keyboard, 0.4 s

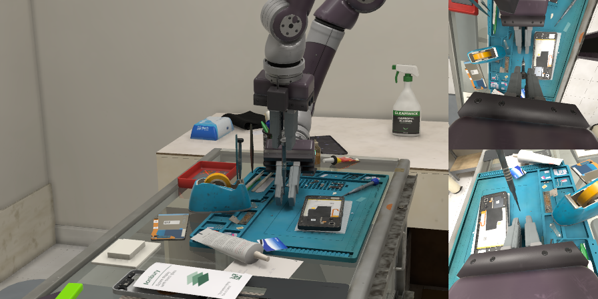R 100 460 1334, -16 59 -79, -98 0 20, 14. L 94 336 1280, 1 97 23, 93 8 -35, 14. Base. Camera 486, -1 26 96, 100 3 0

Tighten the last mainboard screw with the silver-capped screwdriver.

R> q1 j1 L> a13 f3 s75 i4 e1 l1 x14
